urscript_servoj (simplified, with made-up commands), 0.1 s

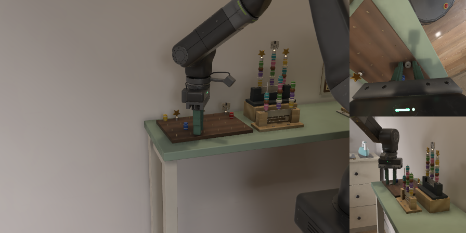R joints -46 36 91 0 54 -18, 430 297 866, 0 0 -100, -90 44 0, 25. Torso joints 387. Camera -578 574 1262, 93 -19 -33, -21 -98 -1
servoj([-0.8116, 0.6248, 1.5857, 0.0034, 0.9338, -0.3070])
rq_move(196)
set_torso([0.387])

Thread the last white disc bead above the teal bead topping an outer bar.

servoj([-0.8133, 0.6271, 1.5861, 0.0033, 0.9309, -0.3053])
rq_move(226)
